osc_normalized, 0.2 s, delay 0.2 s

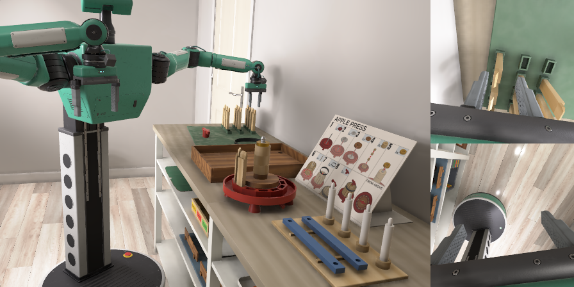R 463 -326 322, 0 0 -100, 0 -100 0, 110. L 187 886 181, 1 -1 -100, -65 -76 0, 40. Base. Camera 1413 -971 530, -61 75 -26, 77 64 5

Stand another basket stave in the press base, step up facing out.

[0.000, 0.000, 0.000, 0.000, 0.000, 0.000, -1.00, -0.001, 0.003, 0.002, 0.001, -0.011, -0.001, 0.27, 0.000, 0.000, 0.000]
